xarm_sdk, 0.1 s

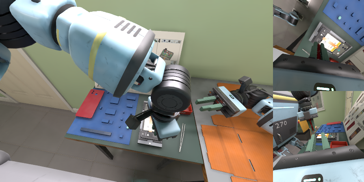R 477 -191 111, -32 95 0, 95 32 0, 20. L 373 -34 79, 0 0 -100, 94 35 0, 10. Base. Head 9 49. Camera 223 12 438, 65 10 -75, 15 -99 0
right.set_servo_cartesian([476.7, -191.4, 110.9, -104.5, -89.9, 33.4])
right.set_gripper_position(152)
left.set_servo_cartesian([372.8, -33.6, 78.6, 179.8, 0.0, 110.2])
left.set_gripper_position(77)
base.move(0.0, 0.0, 0.0)
head.move(8.7, 48.6)

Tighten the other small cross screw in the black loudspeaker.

right.set_servo_cartesian([476.7, -191.4, 111.2, -23.3, -89.9, -47.9])
left.set_servo_cartesian([372.6, -38.6, 78.6, 180.0, 0.5, 138.2])
left.set_gripper_position(0)
base.move(-0.1, 0.0, 0.0)
